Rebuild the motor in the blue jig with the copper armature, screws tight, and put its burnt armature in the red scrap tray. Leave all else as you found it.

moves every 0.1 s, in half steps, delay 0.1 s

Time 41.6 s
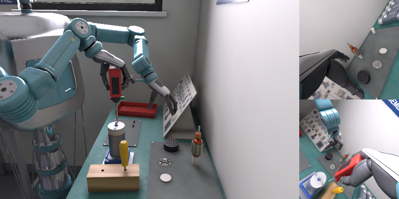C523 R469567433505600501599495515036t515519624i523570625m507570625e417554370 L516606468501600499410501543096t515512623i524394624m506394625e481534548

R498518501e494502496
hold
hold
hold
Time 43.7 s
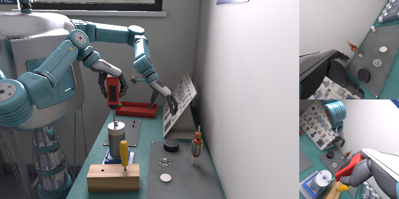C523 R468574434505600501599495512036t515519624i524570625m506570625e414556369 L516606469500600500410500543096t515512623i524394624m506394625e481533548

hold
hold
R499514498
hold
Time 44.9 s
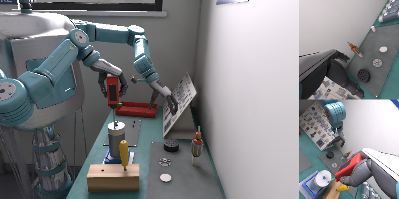C523 R468574434505600501599495512036t515519624i524570625m506570625e415556369 L516606469500600500410500543096t515512623i524394624m506394625e481533548

hold
hold
R499514498
hold
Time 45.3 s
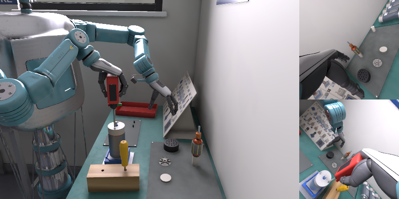C523 R468574434505600501599495512036t515519624i524570625m506570625e415556369 L516606469500600500410500543096t515512623i524394624m506394625e481533548

hold
hold
hold
hold
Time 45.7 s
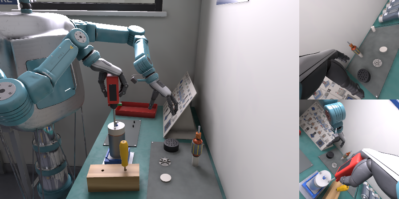C523 R468573434505600501599495512036t515519624i524570625m506570625e415556369 L516606469500600500410500543096t515512623i524394624m506394625e481533548

hold
hold
hold
hold
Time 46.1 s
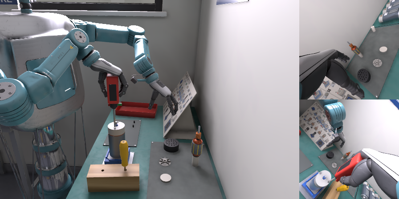C523 R468573434505600501599495512036t515519624i524570625m506570625e415556369 L516606469500600500410500543096t515512623i524394624m506394625e481533548

hold
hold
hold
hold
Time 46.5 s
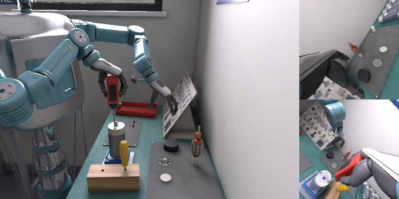C523 R468573434505600501599495512036t515519624i524570625m506570625e415556369 L516606469500600500410500543096t515512623i524394624m506394625e481533548

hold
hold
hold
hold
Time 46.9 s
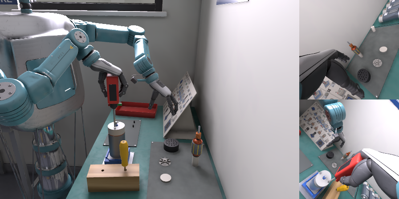C523 R468573434505600501599495512036t515519624i524570625m506570625e415556369 L516606469500600500410500543096t515512623i524394624m506394625e481533548

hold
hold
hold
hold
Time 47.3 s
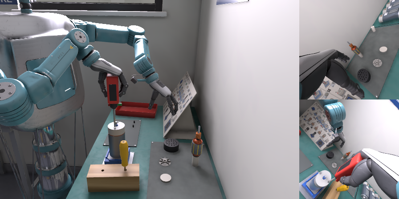C523 R468573434505600501599495512036t515519624i524570625m506570625e415556369 L516606469500600500410500543096t515512623i524394624m506394625e481533548

R497502499
R498488501
R500466515e522474510
R502450534e538444516
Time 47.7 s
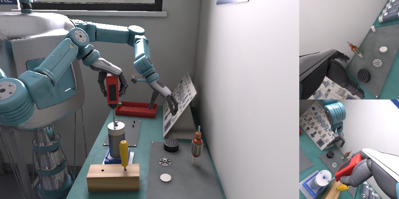C523 R467573434504600501599496512036t515519624i524570626m506570625e415555369 L516606469500600500410500543096t515512623i524394624m506394625e481533548

R503466562e545434529
R504494575e541458545
R501518552e521492534
R500528520
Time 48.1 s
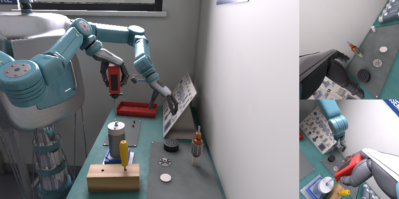C523 R468567446504600501599496512036t515519624i524570626m506570625e424545376 L516606469500600500410500543096t515512623i524394624m506394625e481533548

R500520500
hold
hold
hold
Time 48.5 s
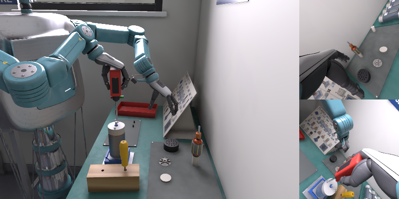C523 R468571448504600501599496512036t515519624i524570626m506570625e424547377 L516606469500600500410500543096t515512623i524394624m506394625e481533548

hold
hold
R500502500
R501506502502498499500
R501512502
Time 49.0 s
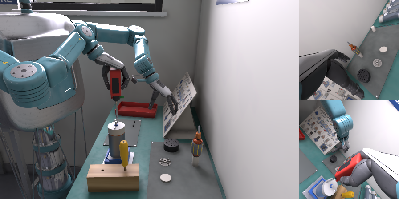C523 R468571448504600501599496512036t515519624i524570626m506570625e424547377 L516606469500600500410500543096t515512623i524394624m506394625e481533548

R500518500
R500522500
R500522500
R498524501
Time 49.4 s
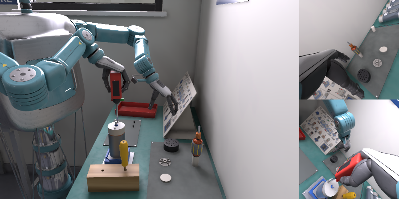C523 R468574448505600502599495513036t515519624i524570626m506570625e423549376 L516606469500600500410500543096t515512623i524394624m506394625e481533548

R500520500
R499516498
R499516498
R499514498
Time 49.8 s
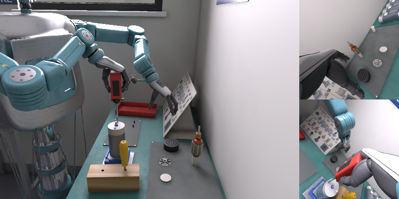C523 R468574449505600502599495513036t515519624i524570626m506570625e423549377 L516606469500600500410500543096t515512623i524394624m506394625e481533548

hold
hold
R500514500
hold
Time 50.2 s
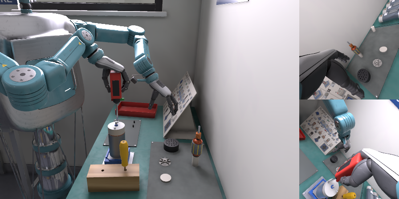C523 R468574449505600502599494513036t515519624i524570626m506570625e423549376 L516606469500600500410500543096t515512623i524394624m506394625e481534548

hold
R499514498
hold
hold
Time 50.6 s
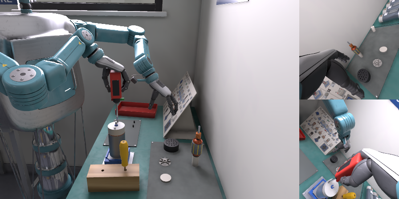C523 R468574449505600502599495513036t515519624i524570626m506570625e423549377 L516606469500600500410500543096t515512623i524394624m506394625e481533548

hold
R499514498
hold
hold
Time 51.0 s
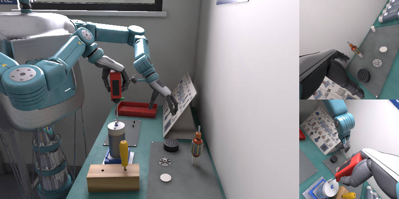C523 R468574449505600502599494513036t515519624i524570626m506570625e423549377 L516606469500600500410500543096t515512623i524394624m506394625e481533548

R500514500
hold
hold
hold
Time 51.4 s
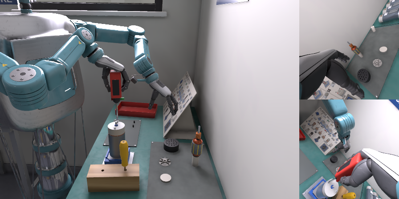C523 R468573449505600502599494513036t515519624i524570626m506570625e423549377 L516606469500600500410500543096t515512623i524394624m506394625e481533548

R499514498
hold
hold
hold
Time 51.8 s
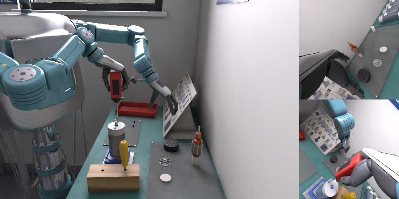C523 R468573449505600502599494513036t515519624i524570626m506570625e423549377 L516606469500600500410500543096t515512623i524394624m506394625e481533548

hold
hold
hold
hold
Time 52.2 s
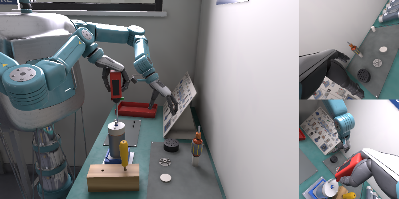C523 R468573449505600502599495513036t515519624i524570626m506570625e423549377 L516606469500600500410500543096t515512623i524394624m506394625e481533548

hold
R500516500
hold
R499514498
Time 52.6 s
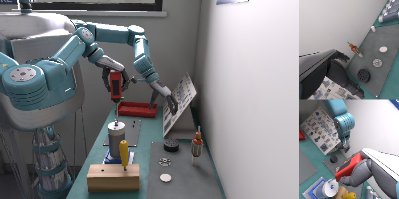C523 R468573449505600502599494513036t515519624i524570626m506570625e423549377 L516606469500600500410500543096t515512623i524394624m506394625e481533548

hold
hold
hold
hold
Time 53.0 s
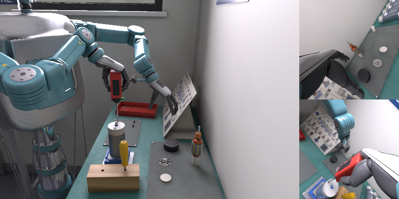C523 R468573449505600502599495513036t515519624i524570626m506570625e423549377 L516606469500600500410500543096t515512623i524394624m506394625e481533548

hold
hold
hold
hold
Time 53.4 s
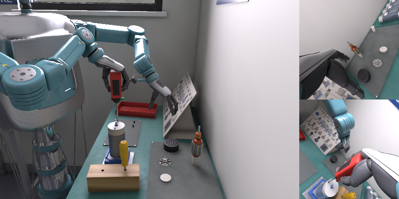C523 R468573449505600502599495513036t515519624i524570626m506570625e423549377 L516606469500600500410500543096t515512623i524394624m506394625e481533548

hold
hold
hold
hold
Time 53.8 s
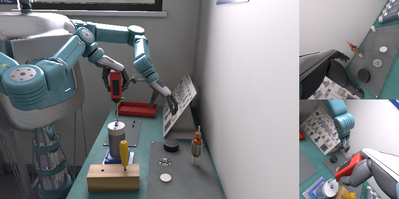C523 R468573449505600502599494513036t515519624i524570626m506570625e423549377 L516606469500600500410500543096t515512623i524394624m506394625e481533548

hold
hold
hold
Lt500497501i500501500m500501500
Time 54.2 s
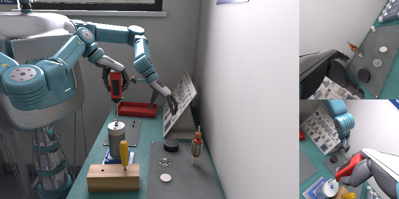C523 R468573449505600502599494513036t515519624i524570626m506570625e423549377 L516606469500600500410500543096t515512623i524394624m506394625e481533548

R500502500 Lt500491501i500505501m500505500
R499488498 Lt500493501i500505501
R498466494500494500500 Li500507501m500505500
R497450488500486500500 Lt500498500m500505500
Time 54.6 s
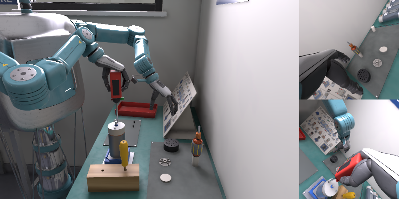C523 R468573448504600502599495513036t515519624i524570626m506570625e423548377 L516606469500600500410500543092t515505624i524399625m506397625e481534548

R494464476500476500500 Li499500500m501500500
R493484468500468500500 Lt500494501i500501500m500502500
R490496463500462500500 Lt499500500m500502500
R490498463500462500500 Lt500497500
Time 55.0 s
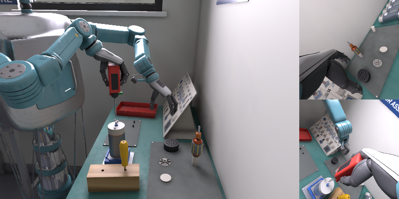C523 R467566444504600502596495529036t515519624i524570626m506570625e420545370 L516606469500600500410500543087t515502625i523401626m507400625e481533548

R491498465501462502500 Lt500494500i500502500m500504500
R491498465501462502500 Lt500502500i500500499m500501500
R493498464502462499500 Li500499500
R490498463502462499500
